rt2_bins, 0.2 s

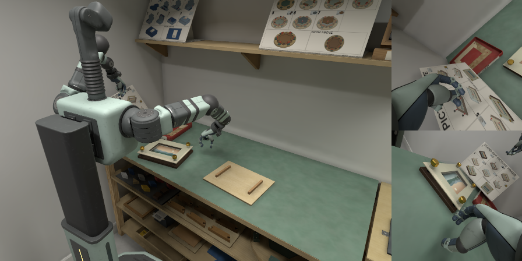R 578 -197 927, 1 -1 -100, -10 99 -1, 41, tips 12 12 105, 20 66 105, 6 66 105, -8 34 55. L 486 340 1174, -26 -6 -96, -96 -9 26, 0, tips 15 -53 100, 23 -47 101, 3 -36 101, -9 -37 45. Base. Camera -527 -744 1617, 79 44 -43, 49 -87 -1

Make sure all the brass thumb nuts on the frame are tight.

0 129 112 128 128 127 130 124 128 128 128 128 128 128 128 128 128 128 128 128 128 128 128 128 128 128 255 128 131 129 128 127 128 128 127 129 128 129 131 128 128 128
